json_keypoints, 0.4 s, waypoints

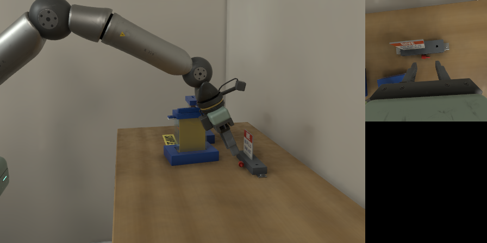R 767 -47 60, 42 -1 -91, -3 -100 0, 48. Camera 473 -960 371, 17 95 -24, 98 -18 -1
{"arm": {"points": [717.0, -46.1, 168.8, 768.0, -13.5, 59.8, 766.1, -81.5, 59.7]}}

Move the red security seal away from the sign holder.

{"arm": {"points": [753.3, -46.9, 130.3, 790.8, -16.5, 16.1, 789.5, -78.6, 16.0]}}
